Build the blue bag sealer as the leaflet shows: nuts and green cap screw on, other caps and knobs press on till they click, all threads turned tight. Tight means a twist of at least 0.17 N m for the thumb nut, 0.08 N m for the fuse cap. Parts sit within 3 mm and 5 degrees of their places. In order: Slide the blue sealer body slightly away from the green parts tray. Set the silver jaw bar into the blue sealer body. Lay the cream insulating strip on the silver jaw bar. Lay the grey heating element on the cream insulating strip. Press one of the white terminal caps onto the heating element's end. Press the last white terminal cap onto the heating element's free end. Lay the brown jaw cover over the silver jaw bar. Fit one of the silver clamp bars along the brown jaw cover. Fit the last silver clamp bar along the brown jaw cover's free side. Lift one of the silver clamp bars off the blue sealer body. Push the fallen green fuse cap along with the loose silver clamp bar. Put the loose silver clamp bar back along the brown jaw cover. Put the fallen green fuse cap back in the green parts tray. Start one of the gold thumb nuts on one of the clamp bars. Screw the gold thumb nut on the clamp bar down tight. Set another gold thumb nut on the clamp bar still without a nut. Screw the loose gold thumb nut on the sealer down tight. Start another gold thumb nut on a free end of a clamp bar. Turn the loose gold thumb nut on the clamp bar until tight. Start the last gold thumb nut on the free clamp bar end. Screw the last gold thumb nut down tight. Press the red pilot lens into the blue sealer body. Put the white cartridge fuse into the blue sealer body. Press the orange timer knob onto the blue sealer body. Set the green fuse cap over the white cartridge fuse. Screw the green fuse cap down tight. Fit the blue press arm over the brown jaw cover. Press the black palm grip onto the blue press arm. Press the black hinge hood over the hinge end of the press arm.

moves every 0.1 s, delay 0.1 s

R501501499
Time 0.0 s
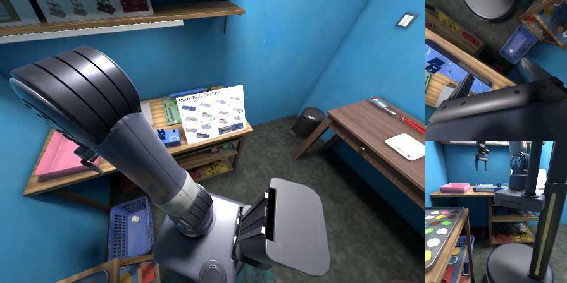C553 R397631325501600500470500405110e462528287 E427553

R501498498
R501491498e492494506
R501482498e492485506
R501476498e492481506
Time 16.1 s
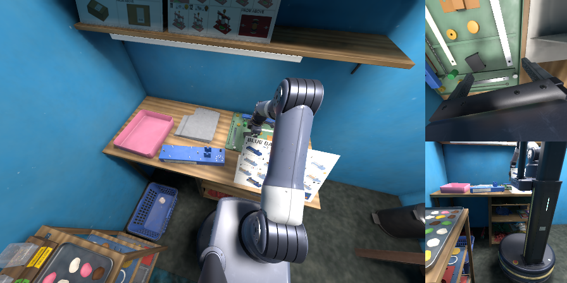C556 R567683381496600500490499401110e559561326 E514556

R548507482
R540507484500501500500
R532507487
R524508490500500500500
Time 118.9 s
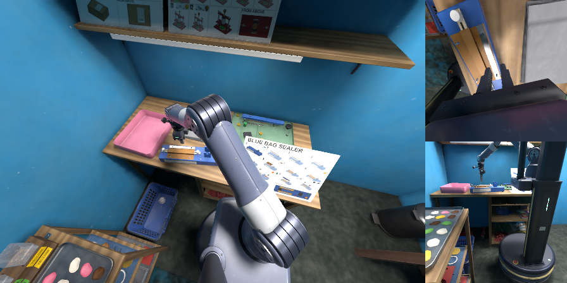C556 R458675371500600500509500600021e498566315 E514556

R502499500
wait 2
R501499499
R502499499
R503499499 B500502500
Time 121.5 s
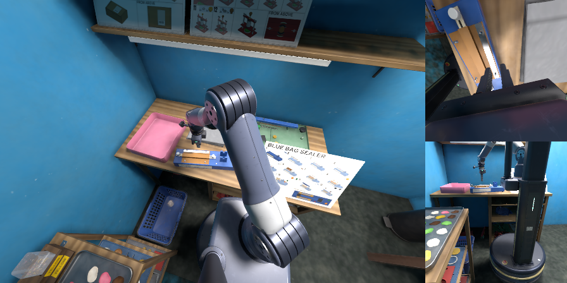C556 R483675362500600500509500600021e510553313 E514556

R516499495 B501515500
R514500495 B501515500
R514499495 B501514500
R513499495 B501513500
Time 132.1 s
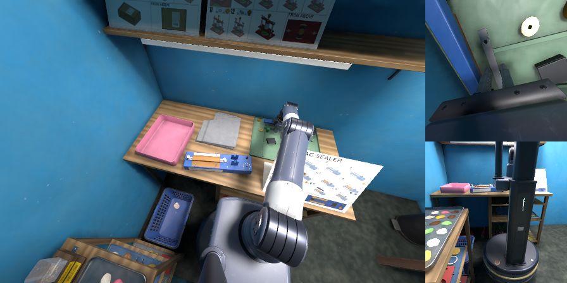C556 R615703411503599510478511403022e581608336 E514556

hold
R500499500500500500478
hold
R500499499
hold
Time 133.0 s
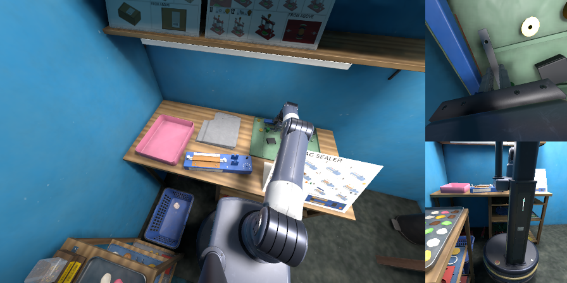C556 R615703412503599510478511403015e581609336 E514556

R497472498
R485467490500499500500
R469473481499499501500
R455478473499498501500
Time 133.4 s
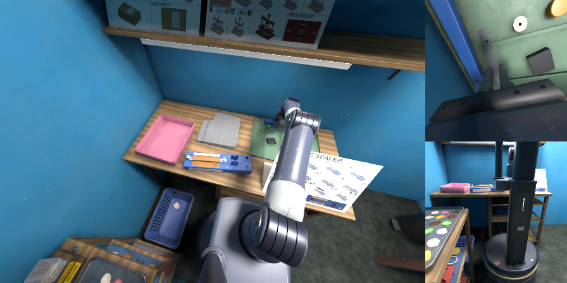C556 R608692408502599510478511403015e578591334 E514556

R447485467
R443488464499498500500
R443489464
R443489465498498501500
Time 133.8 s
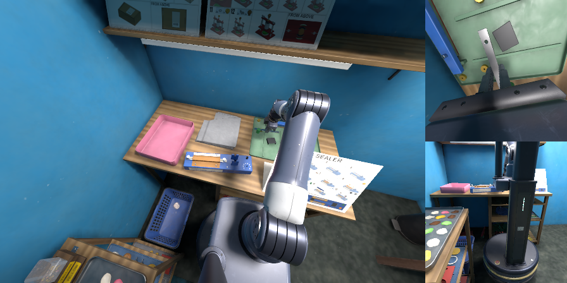C556 R585686394503599510481510402015e566569329 E514556

R443489464498498501500
R443489464499498501500
R443489465499498501500
R444489465
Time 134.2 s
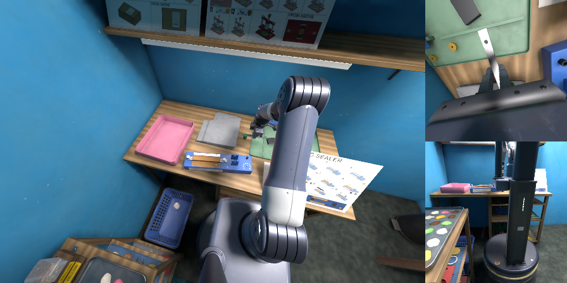C556 R560681379502600508484509402015e553555323 E514556

R443489465499498500500
R444489465499498500500
R443489465499498501500
R443489465499498501500
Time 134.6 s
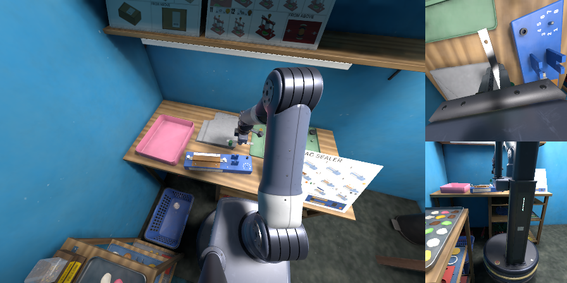C556 R536676364502600508486508401015e539546314 E514556

R444488464499498501500
R443488464499498501500
R444489465499498501500
R446489467
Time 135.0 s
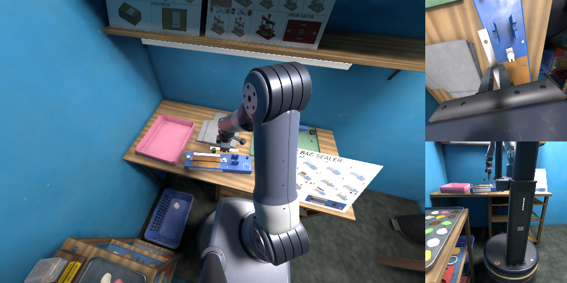C556 R511672350501600507489507401015e526541304 E514556

R448491468499499501500
R457501474498498501500
R468514480
R482523489
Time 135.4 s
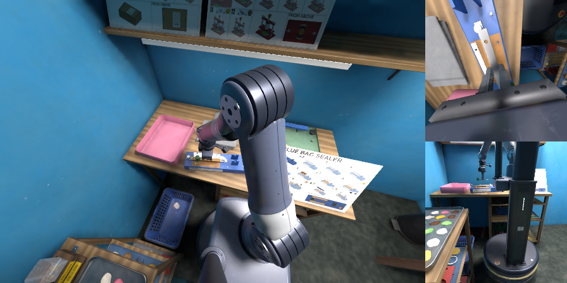C556 R493672338501600505491505401015e515541299 E514556

R494527496
R500523500
R501516500
R501507500
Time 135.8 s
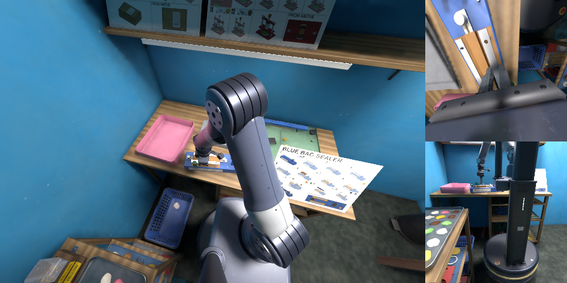C556 R491682337500600505491505401015e510547305 E514556

hold
hold
hold
hold
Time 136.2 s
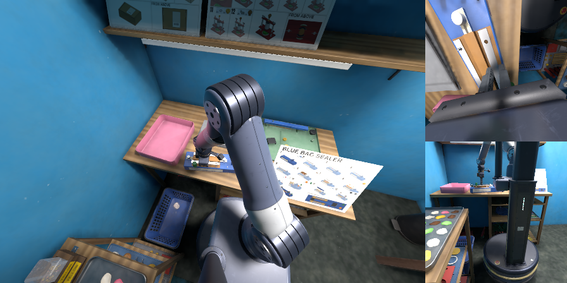C556 R491683337500600505491505401015e510547305 E514556

hold
hold
hold
hold
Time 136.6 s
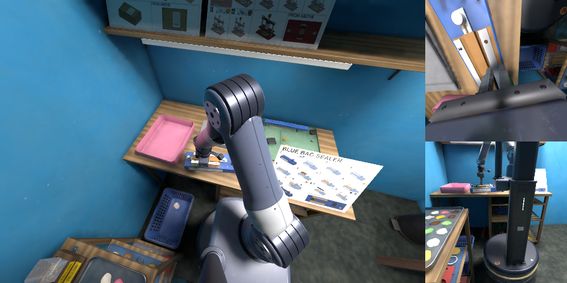C556 R491683338500600505491505401015e510547305 E514556

hold
hold
R502500499
hold
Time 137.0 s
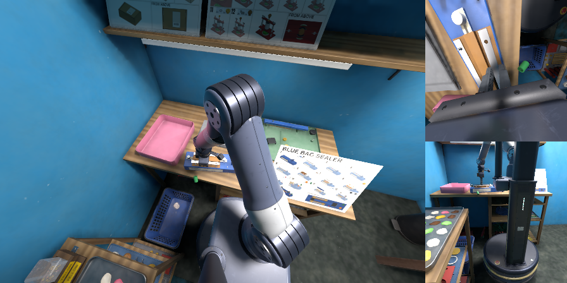C556 R491683337500600505491505401015e510547305 E514556

hold
hold
hold
hold
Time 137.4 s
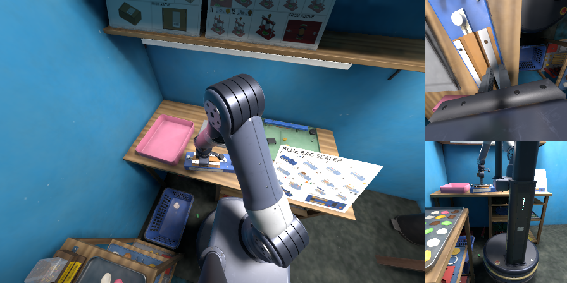C556 R491683337500600505491505401015e510547305 E514556

hold
hold
hold
hold
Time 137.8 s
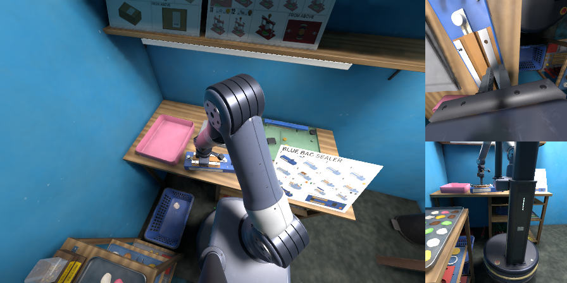C556 R491683337500600505491505401015e510547305 E514556

hold
hold
hold
hold
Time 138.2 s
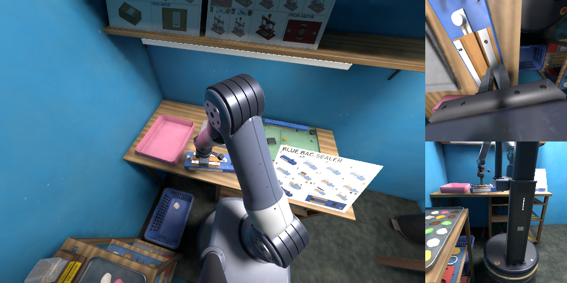C556 R491683337500600505491505401015e510547305 E514556

hold
hold
hold
hold
